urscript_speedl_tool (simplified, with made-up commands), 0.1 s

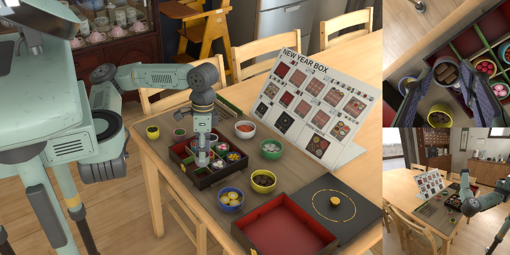R 13 688 788, -2 99 -14, 6 14 99, 45. Base. Camera 1523, -2 60 80, 100 3 0

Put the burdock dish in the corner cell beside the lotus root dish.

speedl(in_tool([-0.001, 0.003, 0.034, 0.00, 0.09, 0.13]), a=5)
rq_move(175)
set_base([0.000, 0.000, 0.00])
